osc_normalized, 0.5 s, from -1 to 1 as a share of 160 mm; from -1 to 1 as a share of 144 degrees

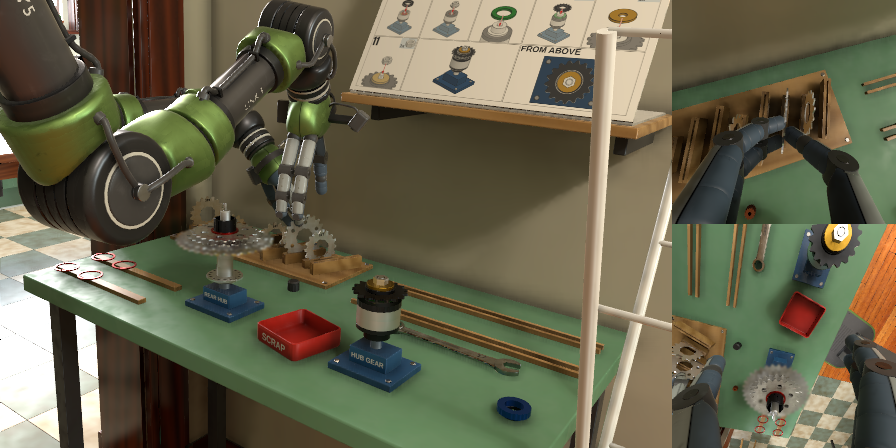R 584 12 200, 0 0 -100, -79 -61 0, 126, tips 0 -75 146, 12 74 147, -12 74 147. L 724 250 88, 47 -4 -88, -8 -100 0, 0, tips 0 8 145, 12 -7 147, -12 -7 147. Base. Camera 50 -757 435, 58 76 -28, 80 -60 5

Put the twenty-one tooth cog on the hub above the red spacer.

[0.000, 0.000, 0.000, 0.000, 0.000, 0.000, -1.00, 0.000, 0.000, 0.000, 0.000, 0.000, 0.000, 0.000, 0.000, 0.000, -0.164, -0.059, 0.465, -0.088, -0.054, 0.034, 1.00, 0.000, -0.066, -0.038, 0.000, 0.048, -0.027, 0.000, 0.048, -0.028, 0.000, 0.000, 0.000]
